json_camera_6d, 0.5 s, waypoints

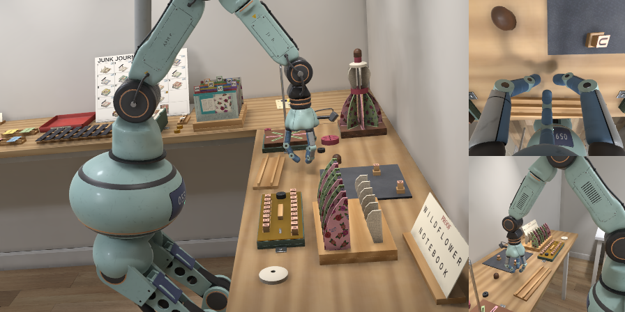R 202 3 1697, 11 95 31, -61 31 -73, 24, tips 0 -20 146, 18 10 146, -17 10 147. Base. Camera 604, -11 -94 -31
{"arm": {"position": [0.202, 0.003, 1.697], "rotation": [0.789, 0.109, -0.605, -0.605, 0.308, -0.734], "gripper": 0.024, "thumb": [0.000, -0.020, 0.146], "index": [0.018, 0.010, 0.146], "middle": [-0.017, 0.010, 0.147]}, "base": [0.000, 0.000, 0.000]}

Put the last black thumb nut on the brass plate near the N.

{"arm": {"position": [0.266, -0.049, 1.850], "rotation": [0.923, 0.019, -0.385, -0.369, 0.336, -0.866], "gripper": 0.025, "thumb": [0.000, -0.019, 0.146], "index": [0.018, 0.009, 0.146], "middle": [-0.017, 0.010, 0.147]}, "base": [0.000, 0.000, 0.000]}
